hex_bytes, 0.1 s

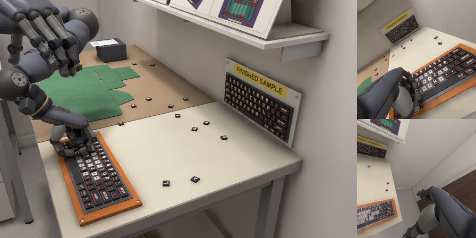R -219 172 516, 0 100 0, 95 0 -32, 96, tips 15 -12 123, 21 106 124, 4 106 125, -13 107 122, -28 104 102. L -247 463 675, 6 99 -12, -89 0 -46, 4, tips 18 -32 107, 19 -58 109, 7 -44 65, -10 -42 58, -22 -41 53. Base. Camera 485, 0 47 88, 100 0 0

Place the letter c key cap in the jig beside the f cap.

8008008008008008000008008008008008008008008008008008008008008008008077FD816800800800FFF80381B80D7FA7E880C800800800800800800800800800800800800
